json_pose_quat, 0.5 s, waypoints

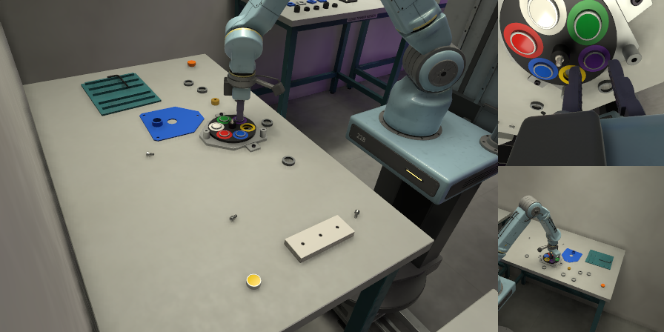R 484 -206 47, 1 1 -100, -50 -87 -1, 30. Base. Camera 924 502 543, -44 -65 -62, -85 52 6
{"arm": {"position": [0.484, -0.206, 0.047], "rotation": [0.003, -0.966, 0.257, -0.002], "gripper": 0.030}, "base": [0.000, 0.000, 0.000]}

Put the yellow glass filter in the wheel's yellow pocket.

{"arm": {"position": [0.528, -0.121, 0.073], "rotation": [0.004, -0.966, 0.258, 0.007], "gripper": 0.033}}
